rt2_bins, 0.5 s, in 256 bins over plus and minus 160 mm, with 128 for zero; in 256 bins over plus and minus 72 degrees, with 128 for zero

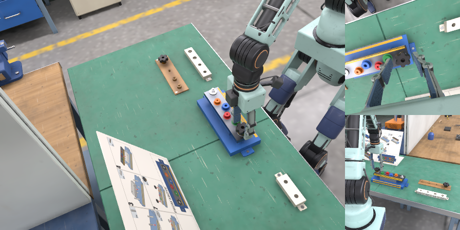R 524 46 103, 1 0 -100, 26 97 0, 57. Camera 927 397 841, -28 -56 -78, -79 59 -13

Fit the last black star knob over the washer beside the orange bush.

0 122 71 150 128 128 154 149
